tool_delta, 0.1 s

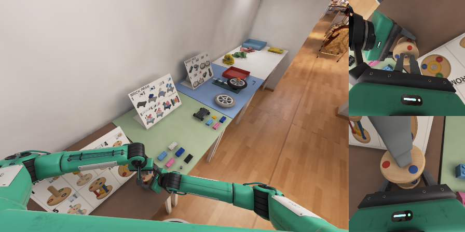R -151 784 272, -73 62 28, 36 -1 93, 75. L -157 702 274, 0 100 2, -100 0 -2, 18. Base. Camera 1602, 0 71 70, 100 0 0

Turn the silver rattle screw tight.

R500500500500500500490 L500500500499500447500 B500500500
